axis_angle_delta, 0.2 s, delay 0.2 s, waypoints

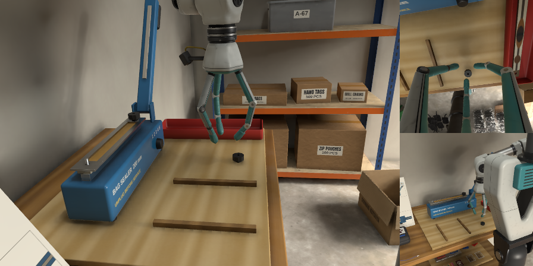R 426 -119 80, 1 0 -100, -62 -79 0, 44, tips 0 -29 199, 25 14 199, -24 14 199. Base. Camera 351 551 349, 18 -91 -36, -98 -17 -6

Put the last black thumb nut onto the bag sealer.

position: -3.1 0.1 -3.0; rotation: 0.00 0.03 1.00 16.5; gripper: 4.3; thumb: 0.0 0.0 0.0; index: 0.0 -0.1 0.0; middle: 0.0 0.1 0.0
base: 0.0 0.0 0.0
